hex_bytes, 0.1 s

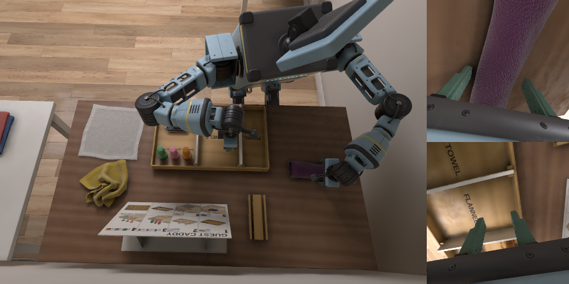R 71 983 415, 0 100 1, -2 1 -100, 44. L 485 1125 340, 1 95 32, 2 -32 95, 86. Base. Camera 1157, 1 92 39, 100 -1 0

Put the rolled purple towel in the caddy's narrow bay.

8008008008008008009A57FE7FE80980080080056E800800800
